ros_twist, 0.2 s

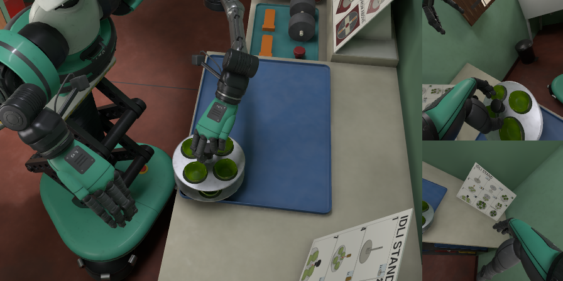R 447 -395 319, 0 0 -100, 99 -10 0, 96, tips 15 -12 123, 21 106 124, 4 106 125, -13 107 122, -28 104 102. L 505 -95 142, -1 0 -100, 13 99 0, 52, tips 16 -14 124, 24 -80 125, 6 -81 125, -10 -41 65, -21 -39 57. Base. Camera 827 -714 1073, -28 54 -79, 90 44 -1

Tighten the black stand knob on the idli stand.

right_twist: {linear: {x: 0.000, y: 0.000, z: 0.000}, angular: {x: 0.00, y: 0.00, z: 0.00}}
right_gripper: {position: 0.096}
right_thumb: {thumb_x: 0.000, thumb_y: 0.000, thumb_z: 0.000}
right_index: {index_x: 0.000, index_y: 0.000, index_z: 0.000}
right_middle: {middle_x: 0.000, middle_y: 0.000, middle_z: 0.000}
right_ring: {ring_x: 0.000, ring_y: 0.000, ring_z: 0.000}
right_little: {little_x: 0.000, little_y: 0.000, little_z: 0.000}
left_twist: {linear: {x: -0.010, y: 0.034, z: 0.113}, angular: {x: 0.00, y: 0.00, z: 0.41}}
left_gripper: {position: 0.060}
left_thumb: {thumb_x: 0.000, thumb_y: 0.000, thumb_z: 0.000}
left_index: {index_x: 0.000, index_y: -0.005, index_z: 0.000}
left_middle: {middle_x: 0.000, middle_y: 0.000, middle_z: 0.000}
left_ring: {ring_x: 0.000, ring_y: 0.000, ring_z: 0.000}
left_little: {little_x: -0.003, little_y: 0.000, little_z: 0.007}
cmd_vel: {linear: {x: 0.000, y: 0.000}, angular: {z: 0.00}}
